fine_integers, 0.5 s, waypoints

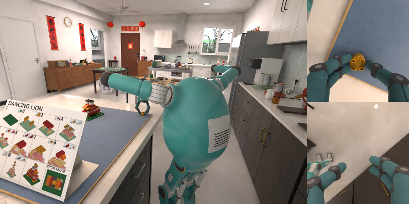R 362 -661 121, -1 -1 -100, -4 -100 1, 45, tips 0 -32 146, 12 30 146, -12 31 147. L 369 138 34, -1 0 -100, 41 91 0, 26, tips 0 23 146, 12 -20 147, -12 -20 147. Base. Camera -647 714 502, 79 -52 -31, -54 -84 4
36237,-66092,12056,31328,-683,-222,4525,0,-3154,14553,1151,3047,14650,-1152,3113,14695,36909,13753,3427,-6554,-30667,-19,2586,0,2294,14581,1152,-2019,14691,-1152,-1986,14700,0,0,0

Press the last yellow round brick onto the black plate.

36245,-66086,12049,31327,-682,-226,4488,0,-3149,14558,1152,3013,14643,-1152,3141,14665,36920,13776,4005,-6551,-30667,-23,716,0,-935,12955,1152,276,13707,-1152,327,13712,-2,-11,0
